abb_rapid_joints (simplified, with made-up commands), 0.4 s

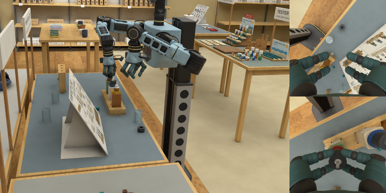R joints 97 18 -100 110 -79 79 -157, 335 14 131, -12 2 -99, 38 92 -3, 11, tips 19 -14 108, 19 14 108, -19 14 109, -19 -14 108. L joints 116 106 -91 131 -80 113 68, 289 409 249, 0 0 -100, 75 66 0, 33, tips 19 25 109, 19 -25 109, -19 -24 109, -19 25 109. Torso joints 683. Base. Camera 635 1873 728, -25 -90 -35, -97 25 5
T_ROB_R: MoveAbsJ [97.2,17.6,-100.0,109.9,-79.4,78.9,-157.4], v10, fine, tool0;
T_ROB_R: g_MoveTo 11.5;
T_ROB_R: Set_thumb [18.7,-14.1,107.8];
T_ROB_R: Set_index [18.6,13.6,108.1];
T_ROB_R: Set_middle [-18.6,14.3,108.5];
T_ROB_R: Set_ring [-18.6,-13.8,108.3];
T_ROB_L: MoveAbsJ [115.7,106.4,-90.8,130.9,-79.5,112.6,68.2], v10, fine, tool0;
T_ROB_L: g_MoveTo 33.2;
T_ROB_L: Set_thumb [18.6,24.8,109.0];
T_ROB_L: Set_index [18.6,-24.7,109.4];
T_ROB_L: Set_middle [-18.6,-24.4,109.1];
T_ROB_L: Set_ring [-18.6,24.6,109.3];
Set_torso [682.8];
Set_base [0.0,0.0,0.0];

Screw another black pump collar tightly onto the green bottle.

T_ROB_R: MoveAbsJ [97.4,18.0,-101.1,110.5,-79.7,77.2,-150.4], v20, fine, tool0;
T_ROB_R: g_MoveTo 0.0;
T_ROB_R: Set_thumb [18.7,-9.9,105.6];
T_ROB_R: Set_index [18.6,6.5,104.5];
T_ROB_R: Set_middle [-18.6,2.4,98.6];
T_ROB_R: Set_ring [-18.6,-4.0,101.0];
T_ROB_L: MoveAbsJ [115.6,106.4,-90.9,130.9,-79.6,112.4,68.2], v10, fine, tool0;
T_ROB_L: g_MoveTo 33.5;
T_ROB_L: Set_thumb [18.6,24.9,109.0];
T_ROB_L: Set_index [18.6,-24.5,109.3];
T_ROB_L: Set_middle [-18.6,-23.9,109.4];
T_ROB_L: Set_ring [-18.6,24.8,109.4];
Set_base [0.1,0.1,0.0];
